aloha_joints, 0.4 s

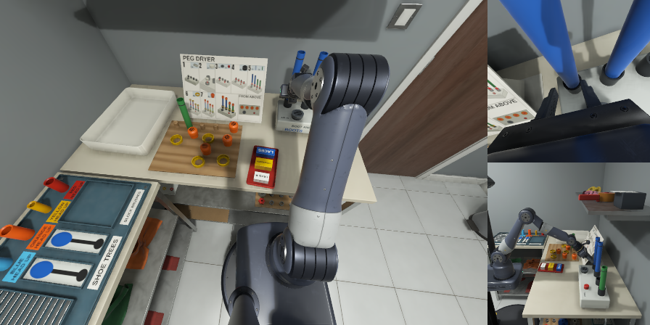R joints 6 42 73 -2 20 3, 729 -67 148, 70 -8 -71, -12 -99 0, 46. Torso joints 480. Base. Head 0 56. Camera 12 153 643, 56 0 -83, 0 -100 0
[0.097, 0.734, 1.271, -0.034, 0.350, 0.048, 0.42, 0.480, 0.000, 0.000, 0.000, 0.000, 0.978]

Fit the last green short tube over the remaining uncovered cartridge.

[-0.033, 0.673, 1.392, -0.253, 0.303, 0.320, 0.42, 0.480, 0.000, 0.000, 0.000, 0.000, 0.978]
